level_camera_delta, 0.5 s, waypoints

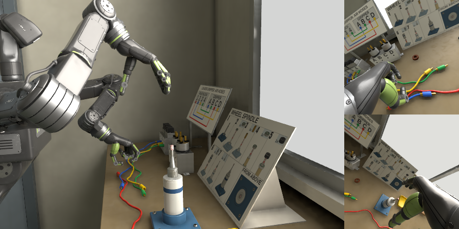R -79 50 785, 0 100 0, 98 0 20, 96, tips 15 -12 123, 21 106 124, 4 106 125, -13 107 122, -28 104 102. L -182 352 1060, 16 98 -14, -92 10 -38, 12, tips 17 -28 106, 17 -66 107, 6 -43 74, -10 -40 66, -21 -39 60. Base. Camera 418, 0 15 99, 100 3 0

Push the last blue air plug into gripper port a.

R500500500 L490533445505524497501t499500500i500500500m500500500r500500500l500500500 B500500500
